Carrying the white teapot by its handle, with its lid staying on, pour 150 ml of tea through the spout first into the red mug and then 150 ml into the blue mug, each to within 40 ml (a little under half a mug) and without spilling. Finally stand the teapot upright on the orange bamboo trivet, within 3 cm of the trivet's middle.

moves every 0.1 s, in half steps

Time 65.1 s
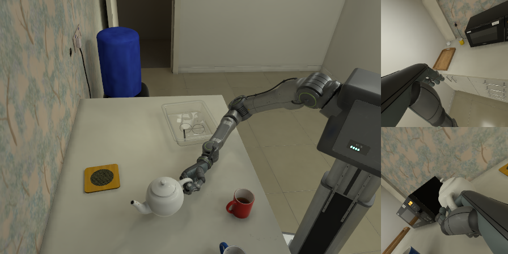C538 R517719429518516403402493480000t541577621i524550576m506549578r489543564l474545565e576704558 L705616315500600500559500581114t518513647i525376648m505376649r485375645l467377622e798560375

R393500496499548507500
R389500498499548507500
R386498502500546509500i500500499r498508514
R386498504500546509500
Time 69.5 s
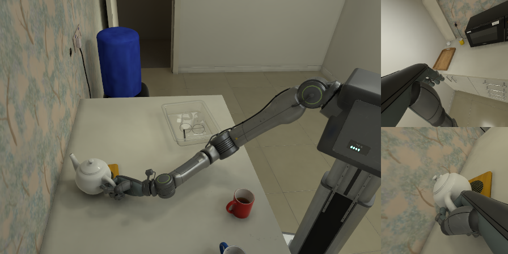C538 R429731433422512438440515578000t542577622i525549575m506550579r488545569l474545565e551714498 L705616315500600500559500581114t518513647i525376648m505376649r485375645l467377622e798560375

Ri501503500m507494485
R503498501t499500501i500499504m501499499r500500501
Rt498487513i499494526m501497510
Rt491456527i500510558m500508541r500500502l500500501
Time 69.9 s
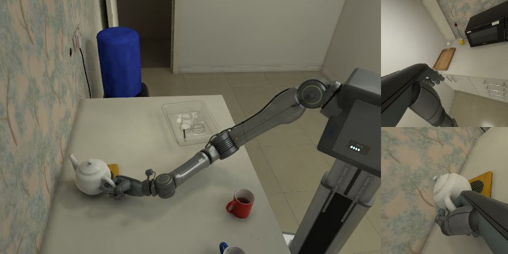C538 R429731433422512438440515578000t541569630i524544589m506548586r489545570l474545565e551714498 L705616315500600500559500581114t518513647i525376648m505376649r485375645l467377622e798560375

Rt488434526i504552570m501543563r499502506l501501503
Rt483437514i506574551m499571556r499501505l501501504
Rt484449500i503566516m500568530r499503507l501501504
R497502508t488472496i501535497m502539506l500501503
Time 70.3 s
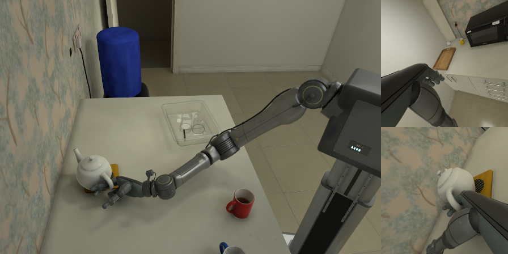C538 R429731432423511438439516578101t523496649i528620650m506610651r488547577l475546569e551714497 L705616315500600500559500581114t518513647i525376648m505376649r485375645l467377622e798560375

Rt493486496i499516495m503531496 L501496506
Ri500508497m503524495
Rt499502500i500502499m502513496 L505498504
R505500509498502501500t499506501i500496502m501504498
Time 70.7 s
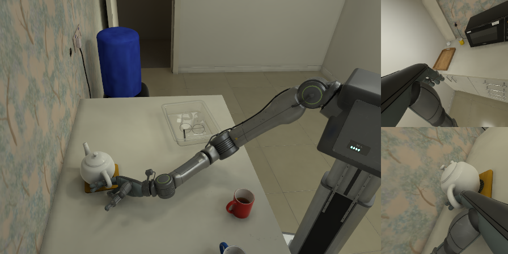C538 R429731432423511438439516578114t518489647i528631646m508626649r488548578l474546571e551714498 L705616315500600500559500581114t518513647i525376648m505376649r485375645l467377622e798561375

R502500508495502503500t500510501i500493503m500498500
R502500508493504504500t500511500m499500500
R501500506491504505500t500511500
R501500506491504505500t500511500
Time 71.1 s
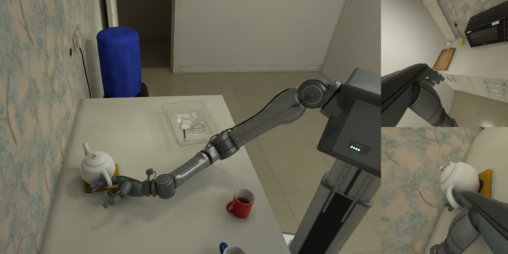C538 R429730433422508438440518578104t518503648i528626648m509622650r488548578l474546571e551714497 L705616315500600500559500581114t518513647i525376648m505376649r485375645l467377622e798560375

R501500506488504504500t500511500
R501502506488504504500t500511500
R501502506487504505500t500511500
R501502506487504505500t500511500
